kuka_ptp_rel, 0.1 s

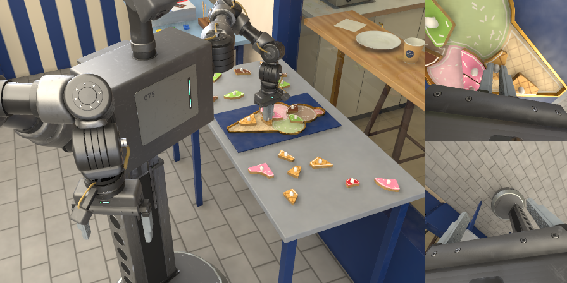R joints 158 45 -137 117 -79 41 -163, 410 -380 1285, 0 0 -100, -77 -64 0, 110. L joints 91 133 -125 119 -59 -16 -124, 28 594 885, 0 0 -100, -28 -96 0, 13. Torso joints 827. Base. Camera 957 -664 1945, -56 56 -61, 72 69 -3

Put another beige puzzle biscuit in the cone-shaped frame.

R: PTP_REL {A1 0.06, A2 -0.02, A3 -0.01, A4 -0.06, A5 -0.05, A6 0.07, A7 -0.08}
L: PTP_REL {A1 0.10, A2 0.10, A3 0.10, A4 0.08, A5 -0.20, A6 -0.06, A7 -0.25}
L: GRIP(19.6)
